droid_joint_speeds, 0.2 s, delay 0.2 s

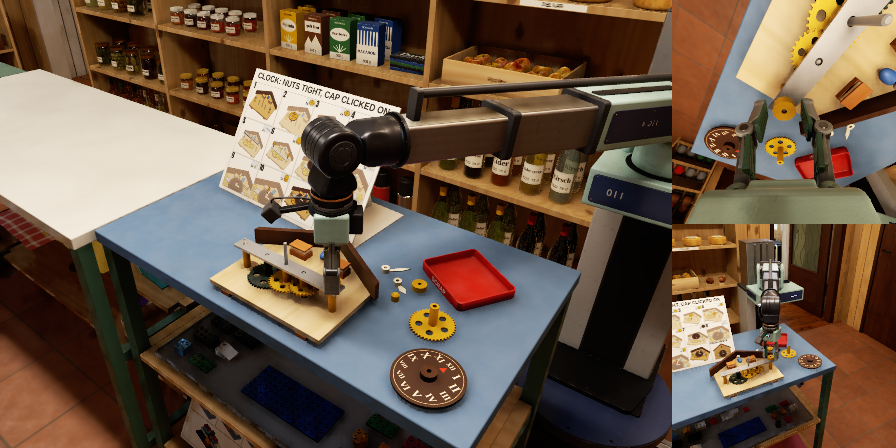R joints 27 95 169 169 0 -95 27, 759 -358 92, 0 0 -100, -80 -60 0, 40. Torso joints 584. Base. Camera 1303 66 621, -67 -52 -53, -61 79 0

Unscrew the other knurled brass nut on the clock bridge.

[0.00, 0.00, 0.000, 0.000, 0.00, 0.00, 0.00, 0.78, 0.000, 0.000, 0.000, 0.00]
